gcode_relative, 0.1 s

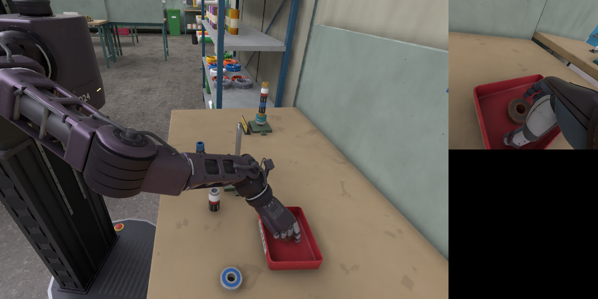R 647 -141 21, 24 24 -94, 72 -70 0, 47, tips 13 -2 104, 13 81 105, 6 36 60, -9 35 53, -18 34 47. Camera 521 -537 506, -7 83 -55, 99 11 3

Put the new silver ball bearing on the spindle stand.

G91 G1 X0.0 Y0.0 Z0.0 A0.0 B0.0 C0.0 S46.5
